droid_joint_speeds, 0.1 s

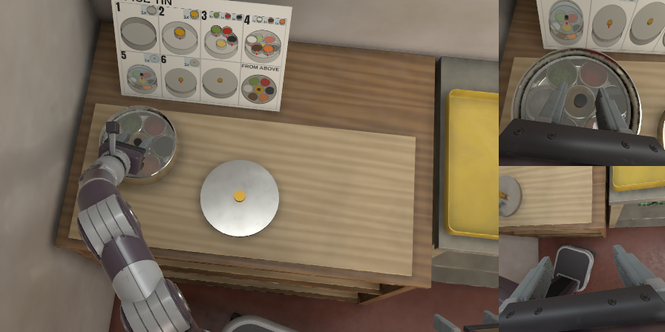R joints 39 -2 0 139 37 47 93, 311 -264 279, 30 31 -90, 41 -90 -18, 94. L joints 51 37 39 75 99 32 42, 484 526 88, 71 5 -70, 7 -100 0, 46. Torso joints 713. Base. Camera 126 115 1423, 28 9 -96, 35 -94 1

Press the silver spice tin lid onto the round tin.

[0.00, 0.00, 0.00, 0.00, 0.00, 0.00, 0.00, 0.00, -0.05, -0.36, -0.01, 0.34, -0.18, 0.05, 0.08, 0.51, 0.000, 0.000, 0.000, 0.00]
